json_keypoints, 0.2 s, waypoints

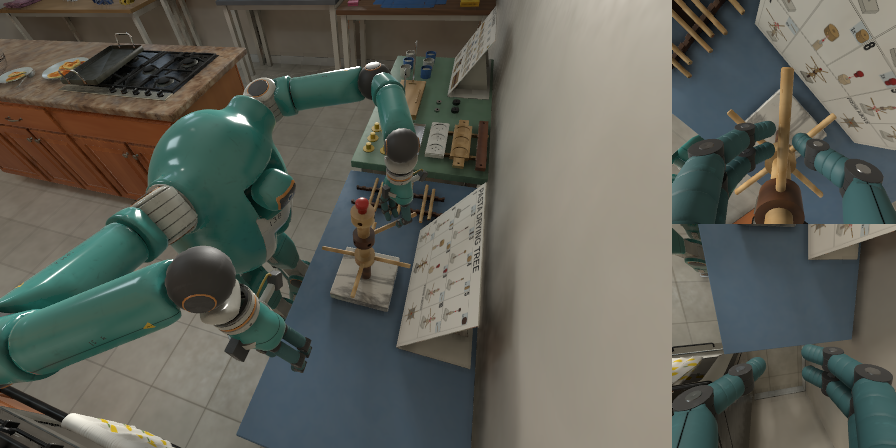R 368 -401 379, 18 1 -98, 98 0 18, 34, tips 0 -26 146, 12 25 146, -12 25 147. L 469 37 246, -1 -2 -100, 71 -71 1, 15, tips 0 17 145, 12 -16 146, -12 -16 147. Base. Camera 549 -512 902, -27 58 -77, 95 31 -10
{"right": {"points": [345.8, -401.3, 497.5, 341.1, -400.5, 374.6, 394.0, -400.7, 384.3], "thumb": [0.0, -26.1, 145.7], "index": [11.5, 24.6, 146.3], "middle": [-11.5, 24.9, 146.8]}, "left": {"points": [469.4, 39.1, 365.9, 481.3, 24.6, 246.1, 456.2, 49.7, 245.8], "thumb": [0.0, 16.6, 145.3], "index": [11.5, -15.9, 146.3], "middle": [-11.5, -16.0, 146.6]}, "base": [0.0, 0.0, 0.000]}

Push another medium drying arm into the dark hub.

{"right": {"points": [345.6, -402.7, 497.1, 341.8, -401.3, 374.2, 394.2, -401.7, 384.2], "thumb": [0.0, -26.0, 145.8], "index": [11.5, 24.3, 146.2], "middle": [-11.5, 23.3, 146.5]}, "left": {"points": [462.7, 57.6, 385.9, 475.1, 43.3, 266.1, 449.9, 69.0, 265.8], "thumb": [0.0, 17.5, 145.2], "index": [11.5, -16.1, 146.3]}, "base": [0.9, -0.3, -0.001]}
